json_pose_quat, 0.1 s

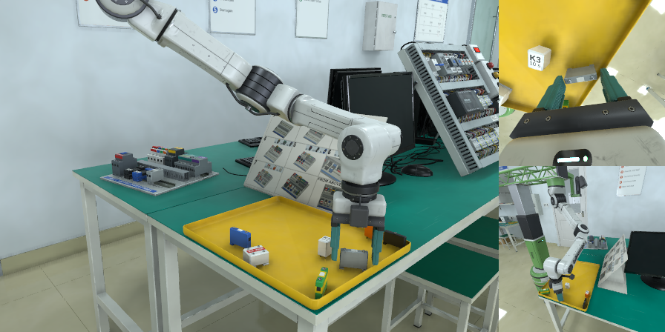R 557 -480 42, 0 0 -100, 59 -81 0, 67. Base. Camera -68 -880 418, 63 73 -26, 75 -66 0
{"arm": {"position": [0.557, -0.480, 0.042], "rotation": [0.001, -0.951, -0.310, 0.001], "gripper": 0.067}, "base": [0.000, 0.000, 0.000]}

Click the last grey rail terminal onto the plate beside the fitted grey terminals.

{"arm": {"position": [0.558, -0.481, 0.038], "rotation": [0.000, -0.951, -0.310, 0.000]}}
